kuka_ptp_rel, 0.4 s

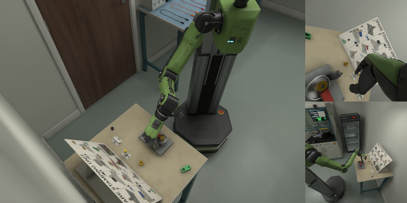R joints 26 33 92 -90 11, 553 -463 117, -17 -35 -92, 90 -43 0, 21, tips 15 21 124, 16 72 125, 6 44 73, -10 40 65. Torso joints 742. Camera 1076 -431 1075, -61 -1 -79, 1 100 -2

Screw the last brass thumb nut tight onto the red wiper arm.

PTP_REL {A1 4.80, A2 -2.39, A3 -14.43, A4 16.16, A5 -15.84}
GRIP(21.5)
SET_index({index_x -1.2, index_y 0.1, index_z 0.0})
SET_middle({middle_x 0.0, middle_y -0.6, middle_z 1.0})
